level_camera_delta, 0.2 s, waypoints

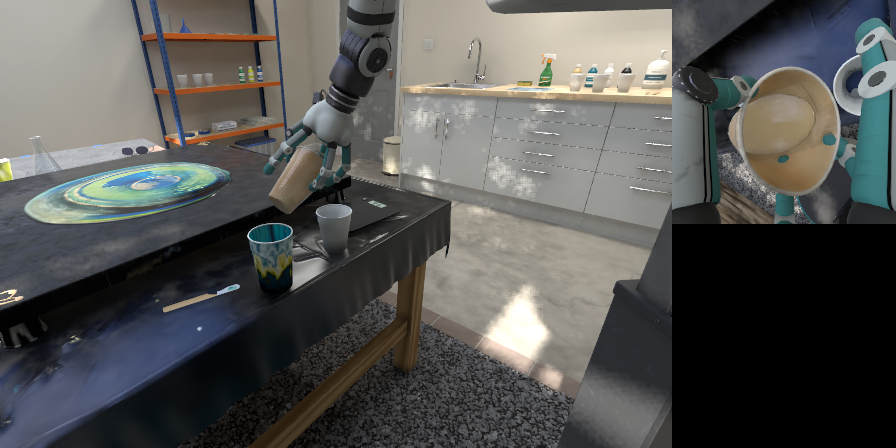R -65 210 707, -46 87 16, 73 47 -50, 80, tips 0 -48 146, 89 -29 145, 28 39 146, -27 40 146, -89 -29 145. Camera 433, -1 43 90, 100 3 0

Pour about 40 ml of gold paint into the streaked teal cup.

R510520520498504502486t500525493i501500500m487482494r513480494l500500500
